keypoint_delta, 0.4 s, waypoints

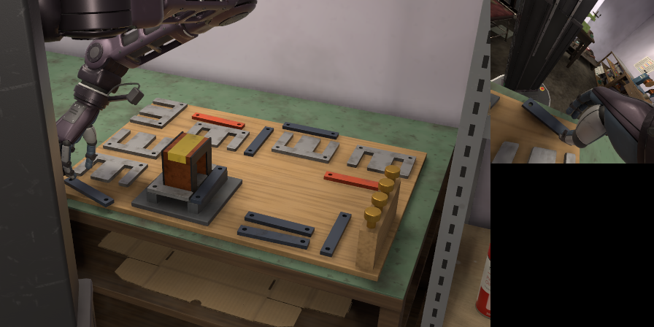R -291 642 1062, 0 100 0, -65 0 -76, 27, tips 12 19 105, 20 59 105, 5 59 106, -9 34 56, -18 33 50. Base. Camera 700, 1 51 86, 100 -1 0

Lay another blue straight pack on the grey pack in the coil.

R502535499488501497495499504t500500500i500500500m500500500r500500500l500500499 B500500500
